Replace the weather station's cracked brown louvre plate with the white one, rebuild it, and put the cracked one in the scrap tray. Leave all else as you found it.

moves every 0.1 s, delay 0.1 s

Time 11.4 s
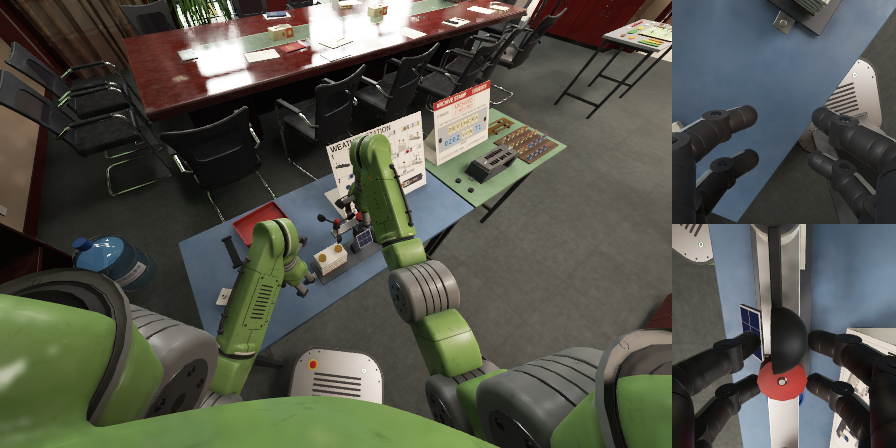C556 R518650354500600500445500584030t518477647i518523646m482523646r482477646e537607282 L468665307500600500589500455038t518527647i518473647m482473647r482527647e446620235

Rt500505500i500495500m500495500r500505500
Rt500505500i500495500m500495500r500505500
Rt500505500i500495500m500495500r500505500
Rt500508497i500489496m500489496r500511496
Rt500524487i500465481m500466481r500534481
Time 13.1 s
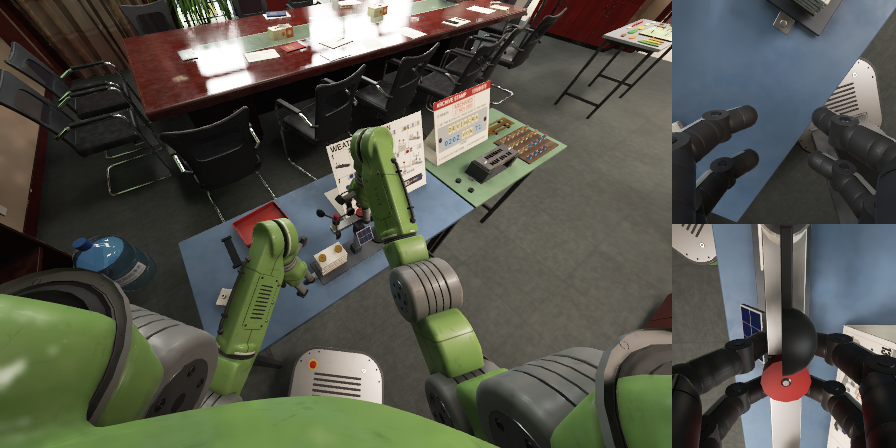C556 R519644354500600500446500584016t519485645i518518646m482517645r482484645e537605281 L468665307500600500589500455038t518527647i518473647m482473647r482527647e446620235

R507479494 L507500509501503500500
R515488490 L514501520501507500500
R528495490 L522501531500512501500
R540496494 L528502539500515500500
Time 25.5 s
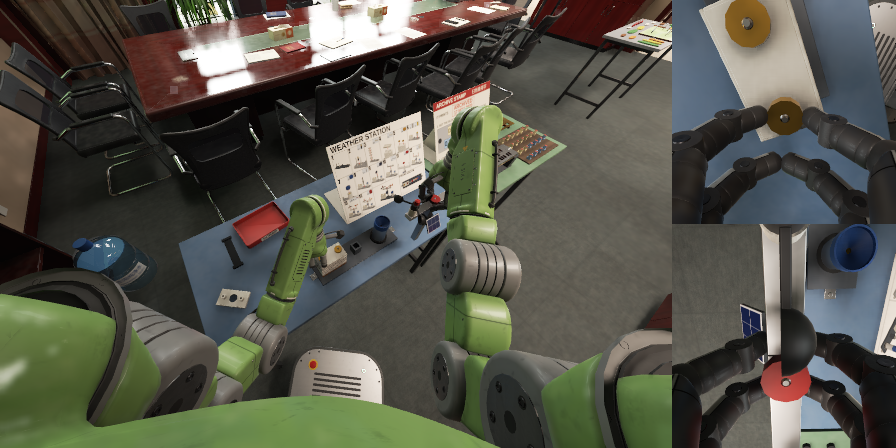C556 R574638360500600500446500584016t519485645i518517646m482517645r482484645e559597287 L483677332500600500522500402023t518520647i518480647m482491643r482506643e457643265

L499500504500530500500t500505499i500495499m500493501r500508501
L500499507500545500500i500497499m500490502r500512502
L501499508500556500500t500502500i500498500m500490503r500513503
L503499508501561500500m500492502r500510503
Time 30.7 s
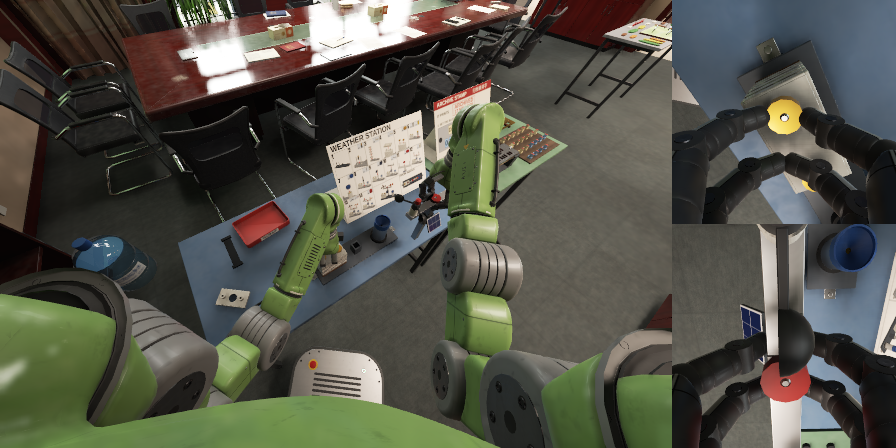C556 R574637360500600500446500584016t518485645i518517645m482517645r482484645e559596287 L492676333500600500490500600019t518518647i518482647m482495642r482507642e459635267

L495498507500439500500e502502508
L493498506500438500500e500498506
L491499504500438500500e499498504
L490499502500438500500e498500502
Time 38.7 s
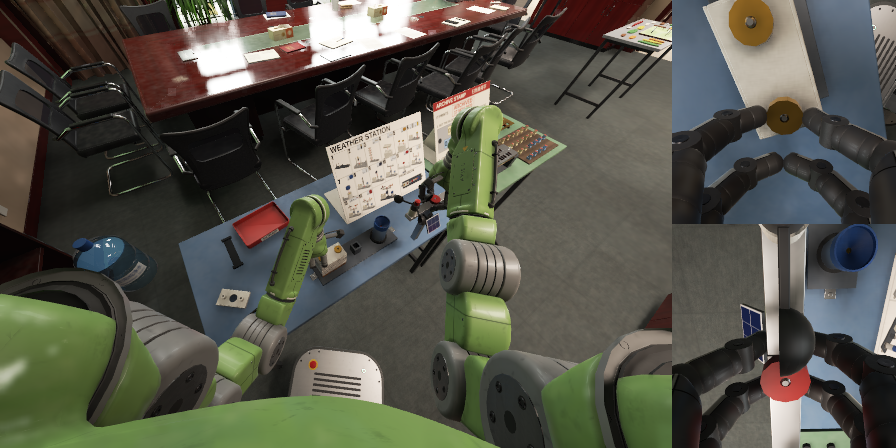C556 R574638360500600500446500584016t519485645i518517645m482517645r482484645e559597287 L483677332500600500521500402024t518520647i518480647m482492643r482508643e457642265

L500499506500545500500t500503500m500489503r500511503
L501499508500556500500m500489503r500512503
L503499508500561500500m500491503r500509503
L505499507500562500500
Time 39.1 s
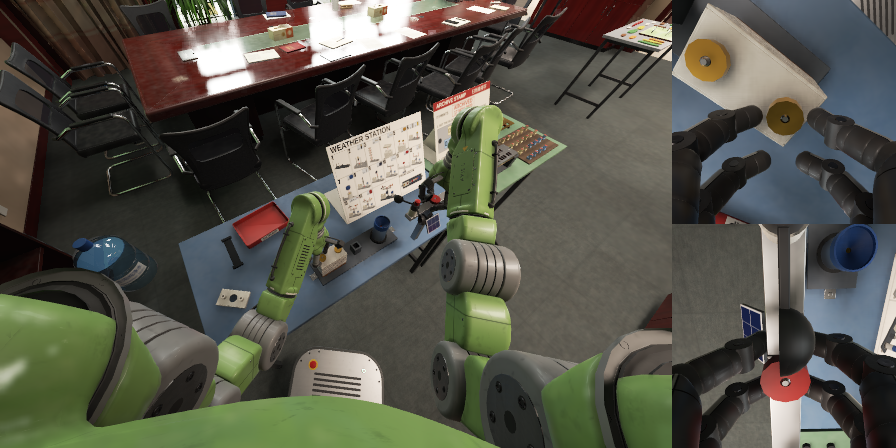C556 R574638360500600500446500584016t519485645i518517645m482517645r482484645e559597287 L483677335500600500454500411031t518524647i518476647m482481645r482519645e457640266

L507499505500562500500m500497501r500503501
L508499504500562500500m500498500
L509499501500561500500
L509500499500561500500r500501500
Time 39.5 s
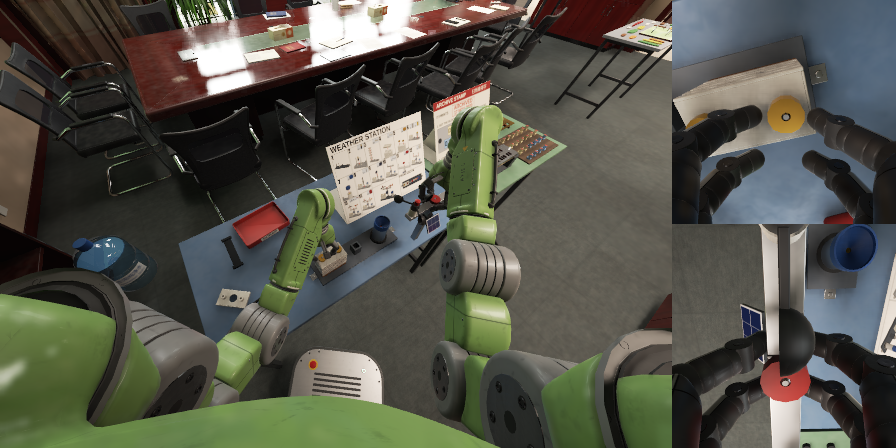C556 R574638360500600500446500584016t519485645i518517645m482517645r482484645e559597287 L486677338500600500402499481031t518524647i518476647m482477647r482523647e458636269

L509500497500562500500
L508499495500562500500
L508499492500562499500
L506499491500561499500
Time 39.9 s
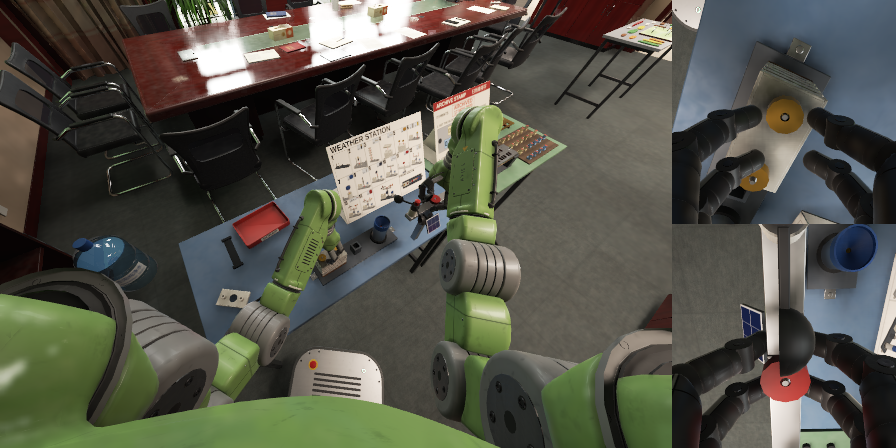C556 R574638360500600500446500584016t519485645i518517645m482517645r482484645e559597287 L490677337499600500424500564032t518524647i518476647m482477646r482523647e459632268

L504499490500561500500
L502499490500561500500
L500500489500561500500
L498500489500562500500
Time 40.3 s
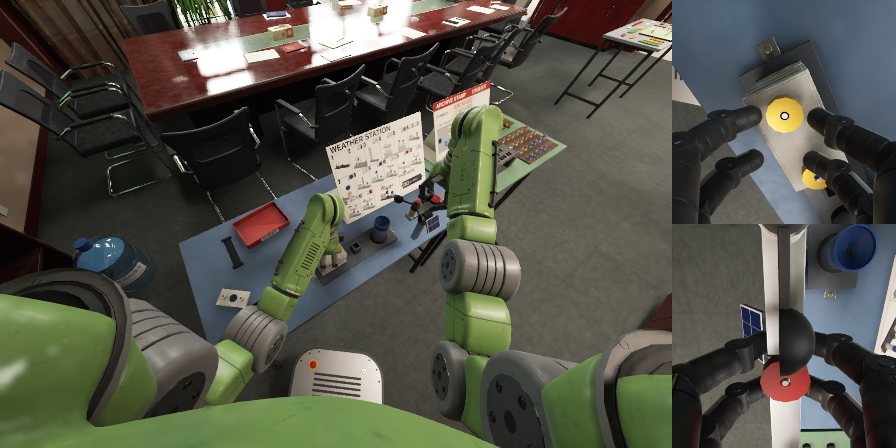C556 R574638360500600500446500584016t519485645i518517645m482517645r482484645e559597287 L492677333500600500502500600032t518524647i518476647m482477646r482523646e459629265

L496500490500562500500
L494499491500562500500
L492499492500562500500
L490499494500561500500e496497493
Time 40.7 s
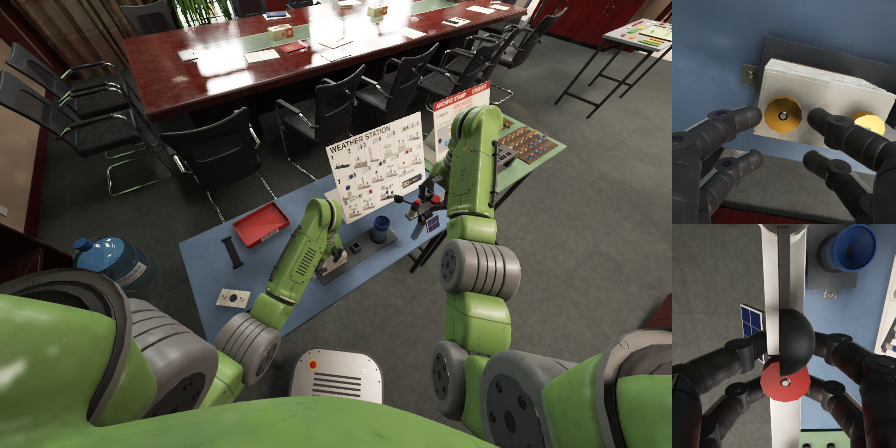C556 R574638360500600500446500584016t519485645i518517645m482517645r482484645e559597287 L491677330500600500572500569032t518524647i518476647m482477646r482523646e456625261

L489500496500561500500e497501496
L489500498500562500500e498502498
L490499501500562500500e499499500
L490499503500560500500e499500502
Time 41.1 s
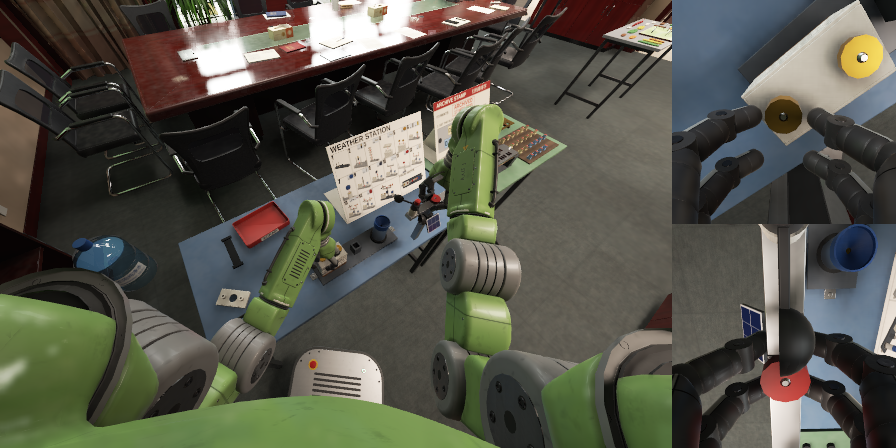C556 R574638360500600500446500584016t519485645i518517645m482517645r482484645e559597287 L486676329500600500597500477032t518524647i518476647m482477646r482523646e455624258

L492499504500552500500
L495500503500541501500
L497500501500523501500
L498499499500508500500
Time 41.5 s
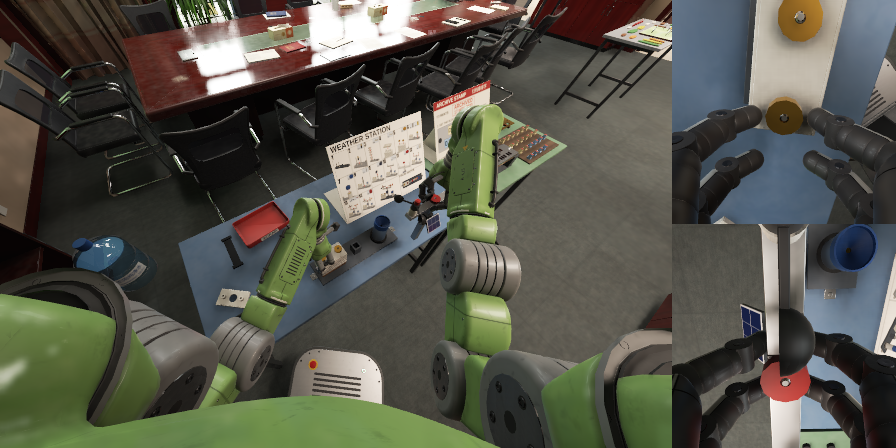C556 R574638360500600500446500584016t519485645i518517645m482517645r482484645e559597287 L484676330500600500561500421032t518524647i518476647m482477646r482523646e455623259

L499499499
hold
L500500499500499500500t501497500i500504500m500502500r500498500
L500500499500495500500t501494500i500506500m500504500r500495500
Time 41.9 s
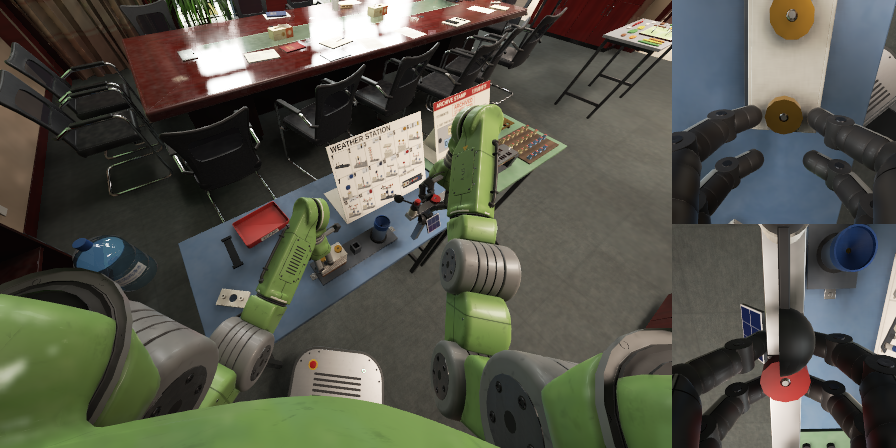C556 R574638360500600500446500584016t519485645i518517645m482517645r482484645e559597287 L483676330500600500559500419032t518524647i518476647m482477646r482523646e455623259

L501500498500491500500i500506500m500504500
L500500498500492500500t500494500i500503499m500504500r500495500
Lt500500499i500501499m500504500r500495500
Lt500498499i500503499m500501500r500499500
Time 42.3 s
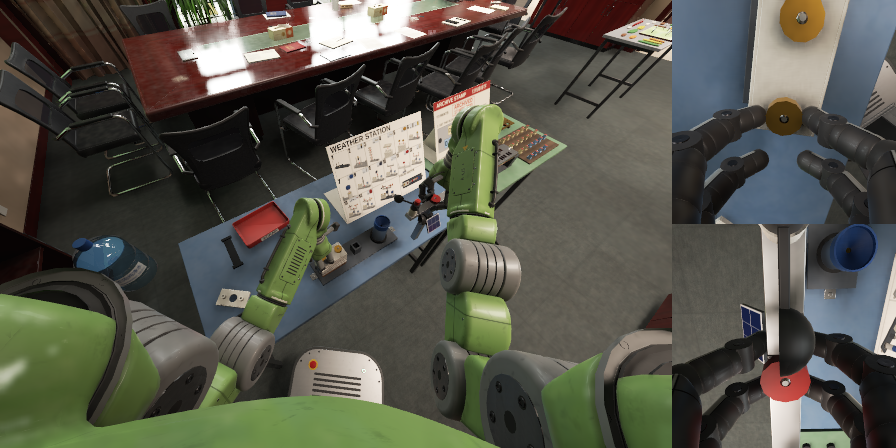C556 R574638360500600500446500584016t519485645i518517645m482517645r482484645e559597287 L484676330500600500566500425024t519519647i518480647m482481646r482518646e455623259

L500500499501498500500t500492497i500512496m500508497r500492497
L502500497501485500500t500485495i500520493m500515494r500485493
L503499495500470500500t500482493i500525490m500520491r500480491
L506499495500456499500r500486493
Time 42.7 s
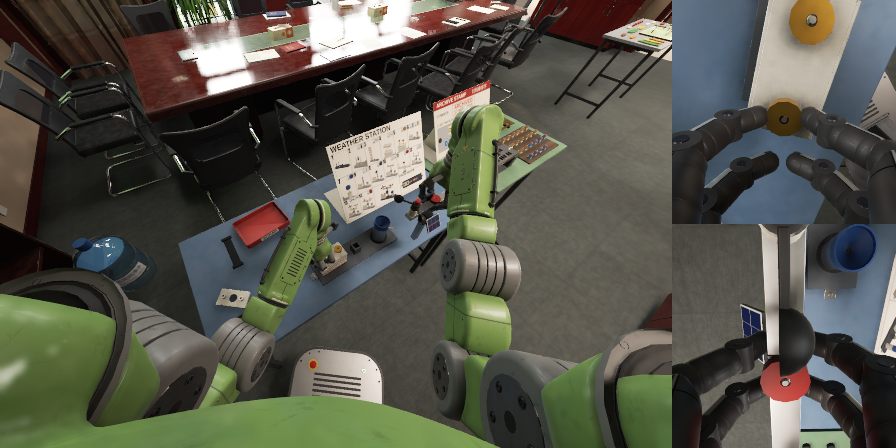C556 R574638360500600500446500584016t519485645i518517645m482517645r482484645e559597287 L484677330500600501576501435020t519518647i518481647m482492643r482507642e455624259

L508499496500446499500t500484494i500523491m500508497r500492497
L509499497500440500500t500483493i500525490m500510496r500491496
L509499499500439500500i500525489
L509499501500439500500
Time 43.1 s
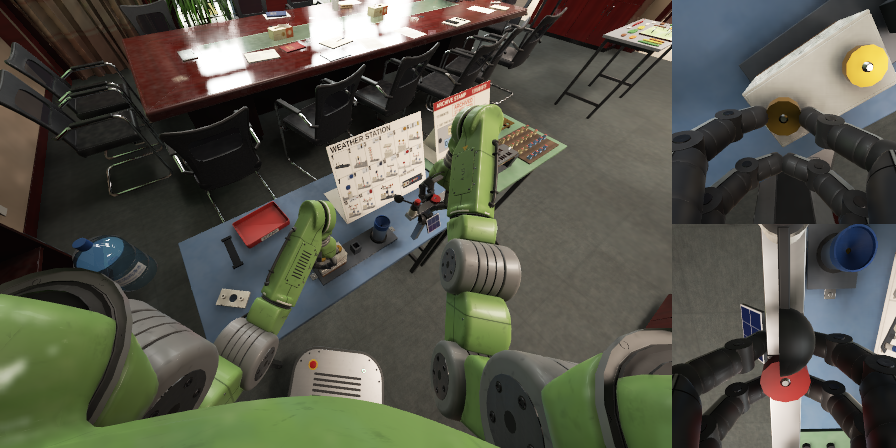C556 R574638360500600500446500584016t519485645i518517645m482517645r482484645e559597287 L488677329500600500600500508019t519517647i518482647m482494642r482505642e455628259

L509499503500439500500
L507499505501439500500
L506499506501439500500
L504499507500439499500
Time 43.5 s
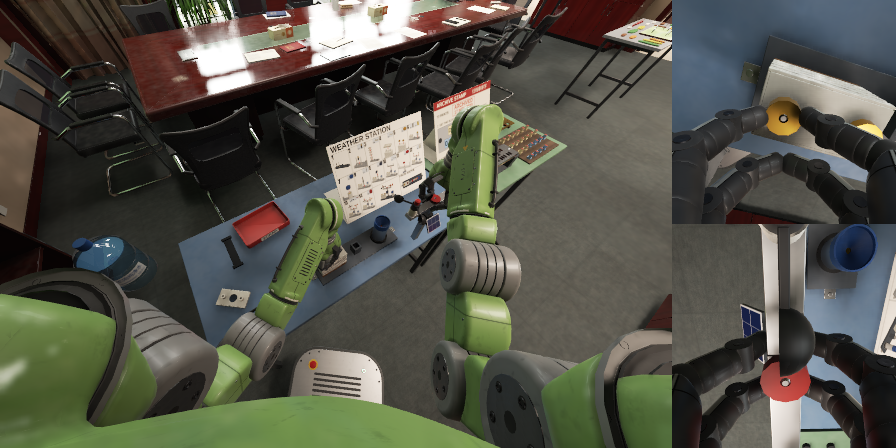C556 R574638360500600500446500584016t519485645i518517645m482517645r482484645e559597287 L491677331499600500557500582019t519517646i518482647m482494642r482505642e457632263

L502499508500440499500
L500499508500440500500
L498499508500439500500
L496499507501439500500
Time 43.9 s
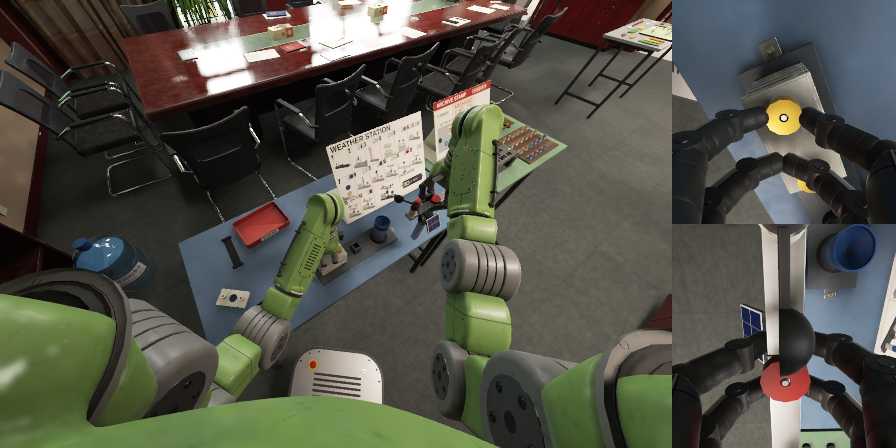C556 R574638360500600500446500584016t519485645i518517645m482517645r482484645e559597287 L492677334500600500474500596019t519517647i518482646m482494642r482505642e459635267

L494499506501439500500e501503507
L493499505500439500500e499500505
L492499503500439499500e499498504
L491499501500439500500e498500502
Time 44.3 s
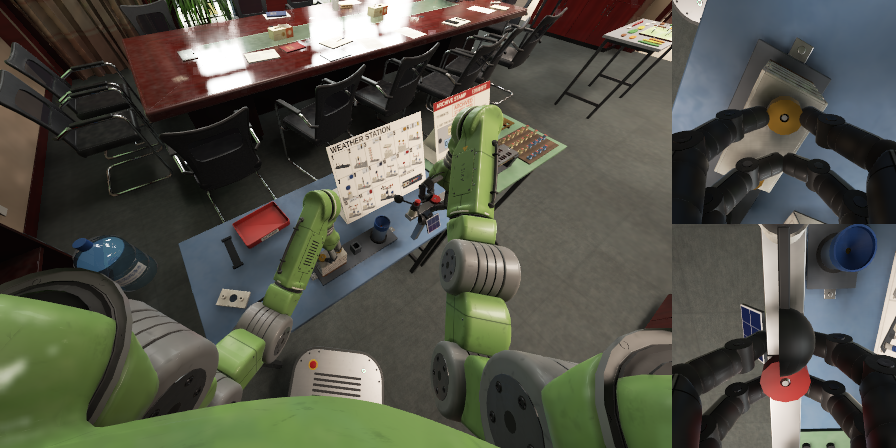C556 R574638360500600500446500584016t519485645i518517645m482517645r482484645e559597287 L489677337500600500409500541019t519517647i518482646m482494642r482505642e460637270

L490499499500439500500e498500499
Rt499536477m500447453 L491499497501439500500
L491499495501440500500
L492499493500440500500
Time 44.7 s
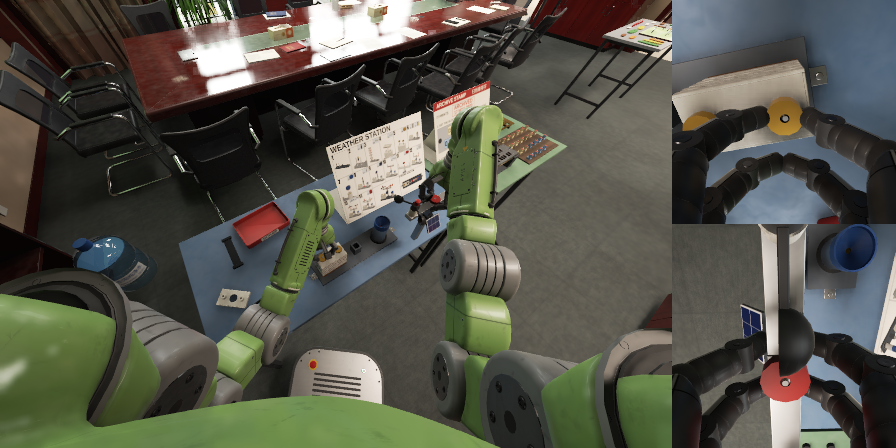C556 R574638360500600500446500584016t518485645i518517645m482517645r482484645e559597287 L485677337500600501410500455019t519518647i518482646m482494642r482505642e459638269

L493499492500439499500
L495499491500439500500
L497499490500441500500
L499499491500449500500
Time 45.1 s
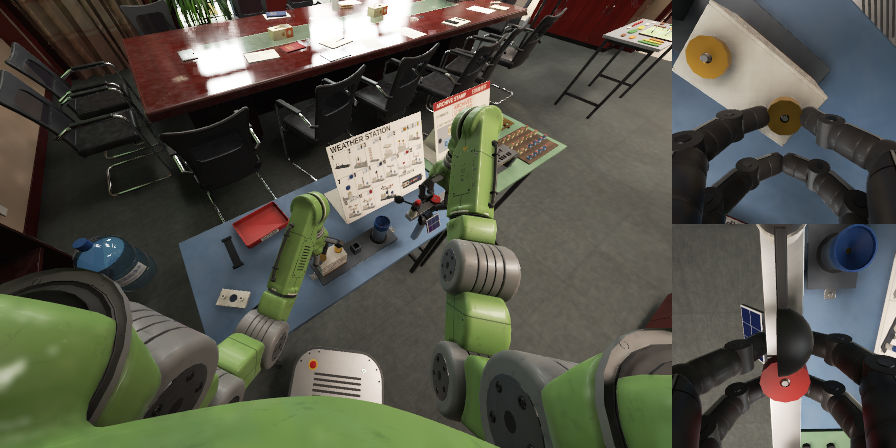C556 R574638360500600500446500584016t518485645i518517645m482517645r482484645e559597287 L483677334500600500477500403019t519518647i518482646m482494642r482505642e457642267

L500498493500461500500
L500490495500479500500
L499483498500496500500
L492483503500515500500t500485494i499520492m500507497r500493497
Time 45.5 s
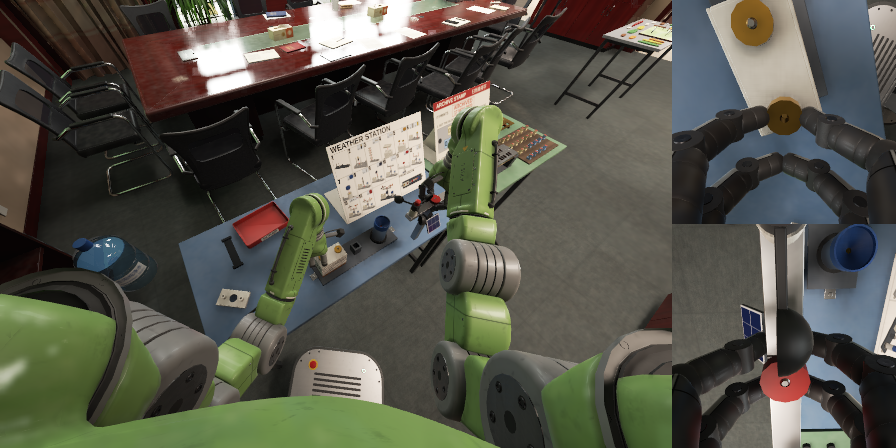C556 R574638360500600500446500584016t518485645i518517645m482517645r482484645e559597287 L483674332500600500523500403019t519517647i518482646m482494642r482505642e457641265

L484489508500531500500t500489496i499513496m500499500r500500501
L477496513500542500500t500490496i499512496r500501500
L473502516500549500500t500488496i499515495m500502499r500498499
L472508517500551500500t500487495i499518493m500505498r500495498
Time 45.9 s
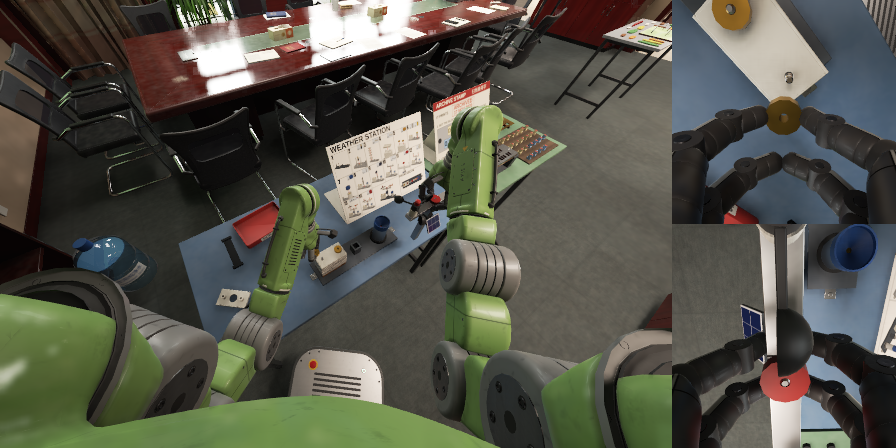C556 R574638360500600500446500584016t518485645i518517645m482517645r482484645e559597287 L476671336500600500476500403020t519517647i518481647m482492643r482506643e456635266

L473512517500552500500t500485494i499521492m500507497r500493497
L476516516501552500500t500484494i499523491m500509496r500492496
L479519516501552500500t500483493i499525490m500511495r500490495
L481522516501552501500i499525489
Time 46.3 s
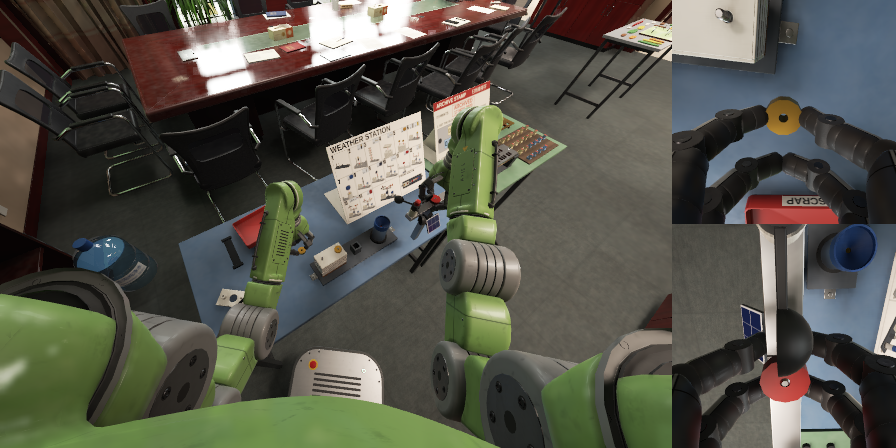C556 R574638360500600500446500584016t518485645i518517645m482517645r482484645e559597287 L467676343500600500422500438020t519517647i518481647m482493642r482505642e454633269

L483524516501552501500i499525489m500510495
L485525516501552500500i499525489
L486525516501552500500
L486526516501552500500
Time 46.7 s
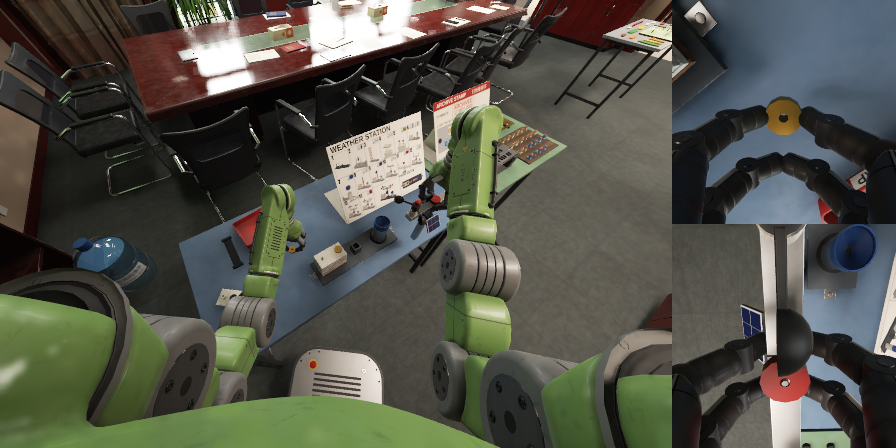C556 R574638360500600500446500584016t518485645i518517645m482517645r482484645e559597287 L459687351500600500402500518019t519517647i518482647m482494642r482505642e453634274

L487526515501551500500
L489524513501547500500
L491522511501541501500
L495517507501527501500
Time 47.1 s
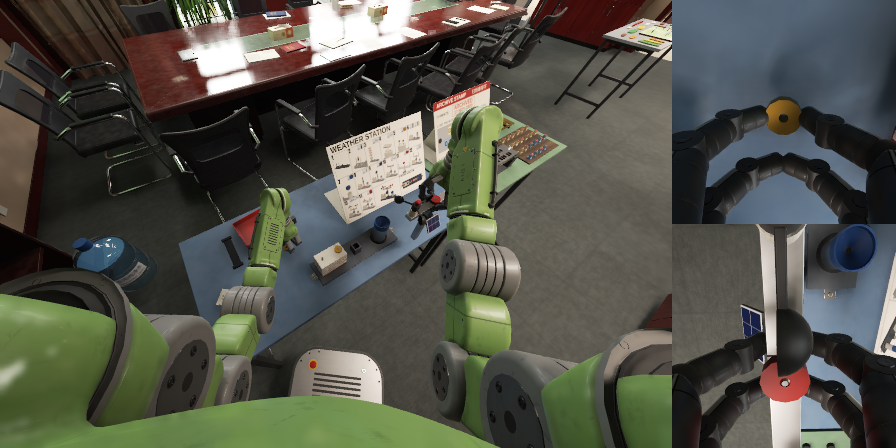C556 R574638360500600500446500584016t518484645i518517645m482517645r482484645e559597287 L454698358500600499437501577019t519517647i518482647m482494642r482505642e451634280

L498512502501512500500t500487495i499519493m500507497r500493497
L499506499501503500500t500496498i500507498m500503499r500497499
Lt500501500i500499500m500499500r500501500
Lt500501500i500499500m500499500r500501500
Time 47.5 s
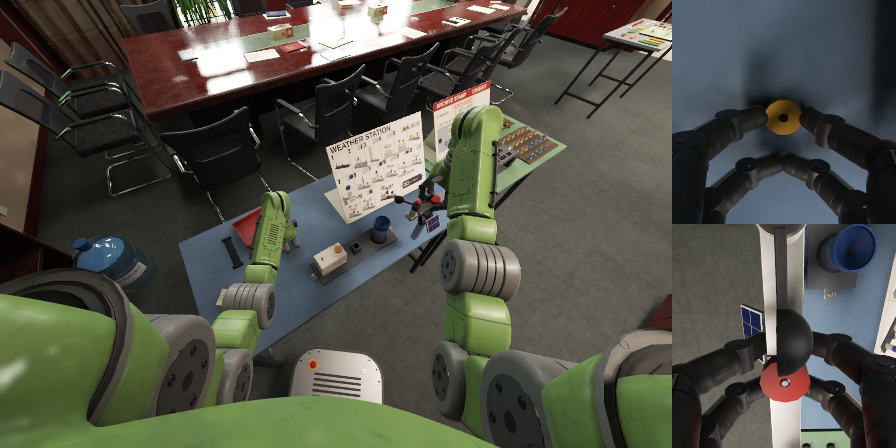C556 R574638360500600500446500584016t518484645i518517645m482517645r482484645e559597287 L453703359500600500451500587021t519518647i518481647m482493643r482506643e451634282

Lt500501500i500498500m500498500r500502500
Lt500502500i500498500m500498500r500502500
Lt500505500i500495500m500492501r500508501
Li500496499m500489502r500512502
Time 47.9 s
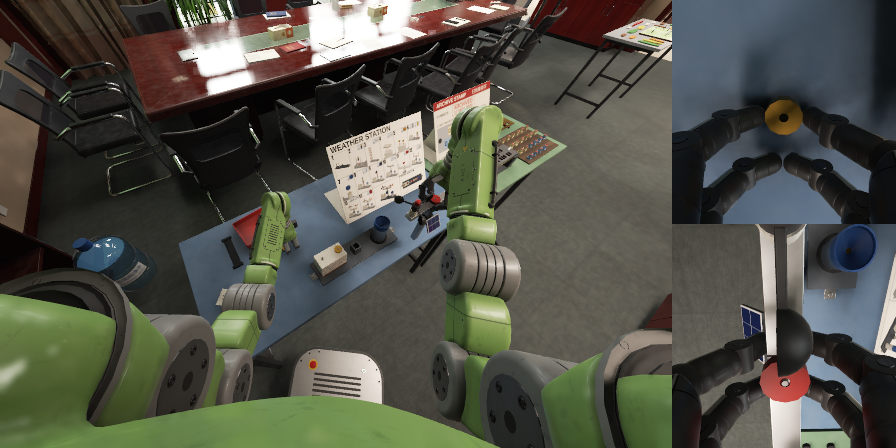C556 R574638360500600500446500584016t518484645i518517645m482517645r482484645e559597287 L453703359500600500451500587025t519520647i518479647m482491643r482508643e451634282

Lt500502500i500499500m500489503r500512503
Lm500492503r500509503
Li500501500
L500499499m500497501r500503501
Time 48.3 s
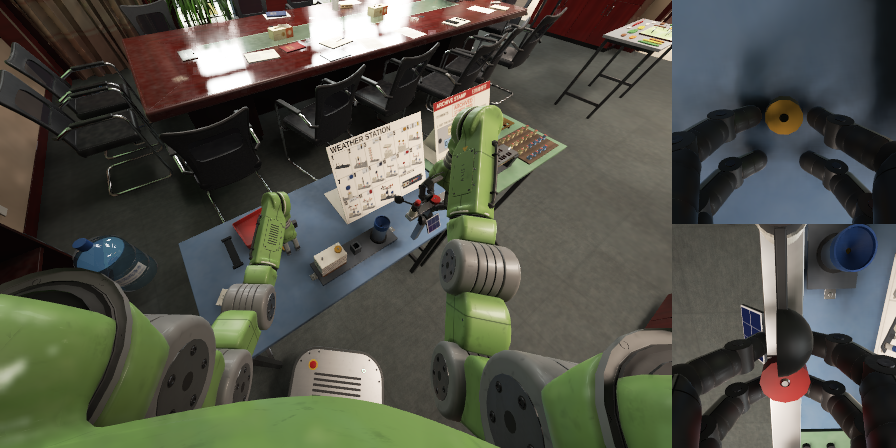C556 R574638360500600500446500584016t518484645i518517645m482517645r482484645e559597287 L453703359500600500451500587031t519524647i518476647m482479646r482521646e451634282

hold
hold
L501487499500508500500t500503500i500496500m500496500r500504500
L503474498500518500500m500496500r500504500
L509466496500533500500
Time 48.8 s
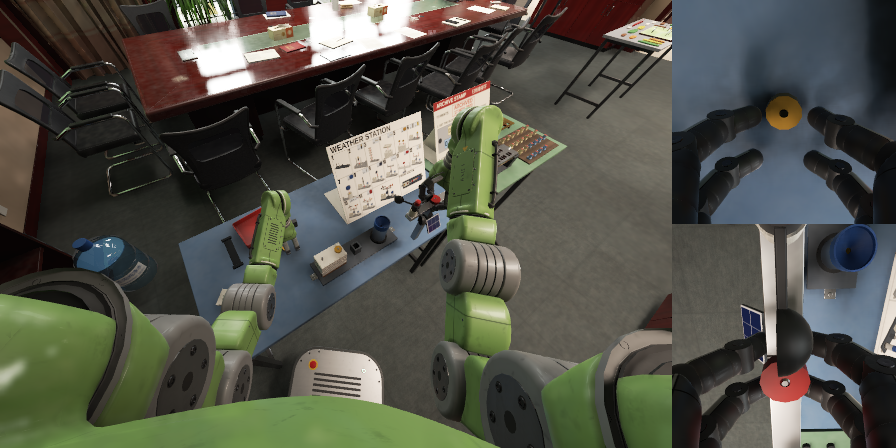C556 R574638360500600500446500584016t518484645i518517645m482517645r482484645e559597287 L453699359500600500458500591034t519525647i518475647m482475647r482525647e451634281

L515466493500545500500
L522469491500551500500
L526472490499553500500
L529474490499553500500
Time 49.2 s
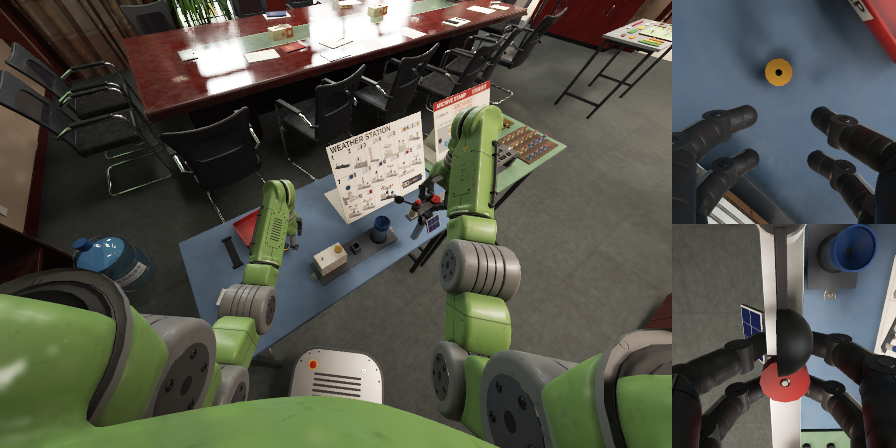C556 R574638360500600500446500584016t518484645i518517645m482517645r482484645e559597287 L460686357500600501521499598038t519526647i518473647m482473647r482527647e453629279

L530476490499553500500
L531478489500553500500
L531479488500553500500
L532480487500553500500
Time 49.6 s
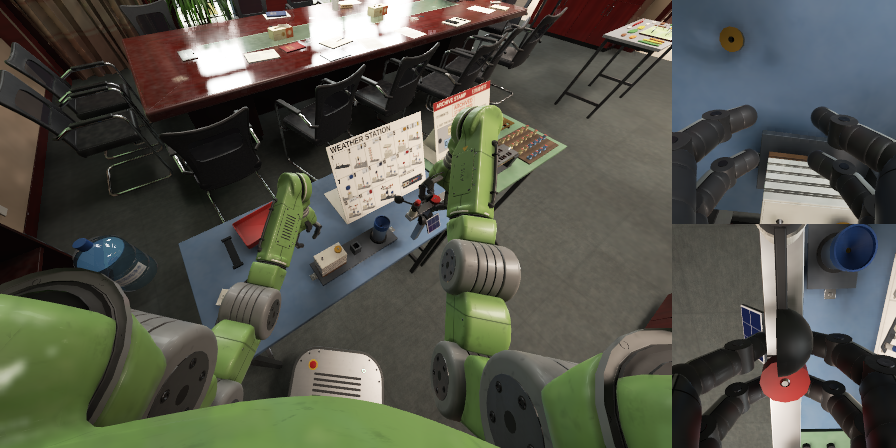C556 R574638360500600500446500584016t518484645i518517645m482517645r482484645e559597287 L473676353500600501583500556038t519526647i518473647m482473647r482527647e456623277

L532483485499553500500
L533486484499553500500
L533490482499552500500e508493496
L531498480499551499500e507501494
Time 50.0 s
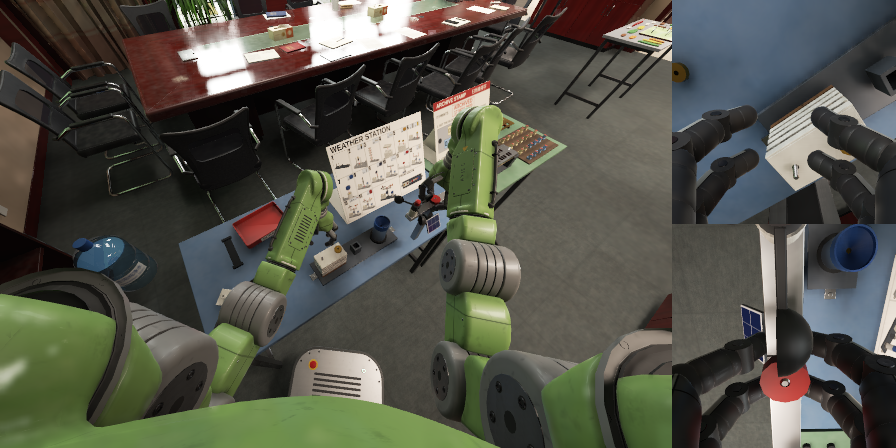C556 R574638360500600500446500584016t518484645i518517645m482517645r482484645e559597287 L485670348499600501600501492038t519526647i518473647m482473647r482527647e460618275

L527504479499548499500e505504492
L518507483500536499500
L509507489500523499500
L503505494500511500500
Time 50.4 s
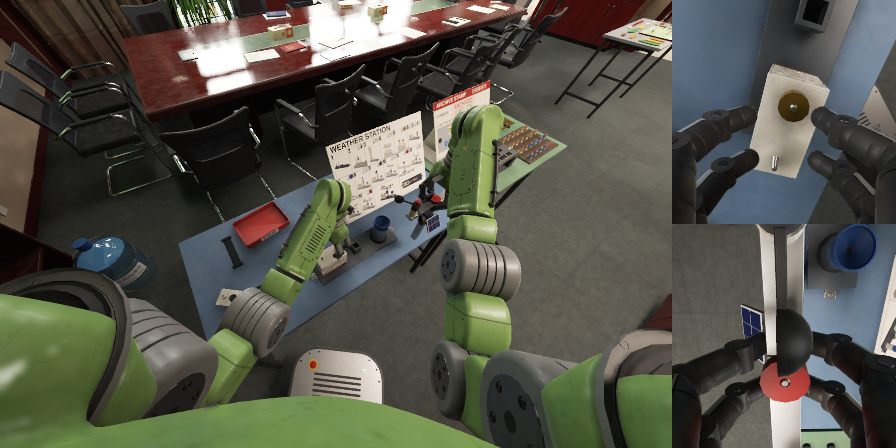C556 R574638360500600500446500584016t518484645i518517645m482517645r482484645e558597287 L496671340500600500574501432038t519526647i518473647m482473647r482527647e462618271

hold
hold
hold
L498505499500505499500t500499500i500501500m500501500r500499500
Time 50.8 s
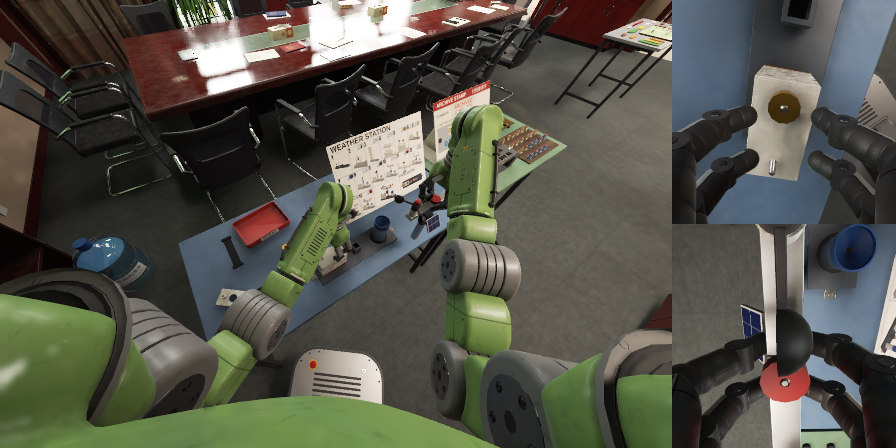C556 R574638360500600500446500584016t518484645i518517645m482517645r482484645e559597287 L497672339499600500567501425038t519526647i518473647m482473647r482527647e462618270

L497510500499511499500t500496500i500504500m500503500r500497500
Rt501537477 L497512500499513499500t500491500i500509500m500509500r500492500
L498510501500512500500t500494500i500511500m500511500r500489500
L498507500501508500500t500494500i500506500m500506500r500495500
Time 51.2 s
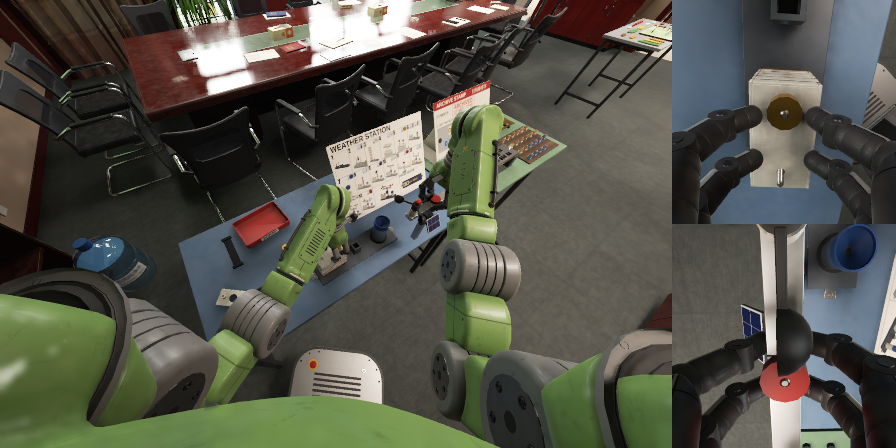C556 R574638360500600500446500584016t518485645i518517645m482517645r482484645e559597287 L497676339500600499555499417026t519520647i518478647m482478647r482522647e461619271

L499502499501500500500t500499500i500505500m500505500r500495500
L501500496500485500500t500493497i500509496m500507497r500493497
L503500495500470500500t500487495i500517493m500515494r500485494
L505499494500455500500t500482493i500524489m500520490r500480491
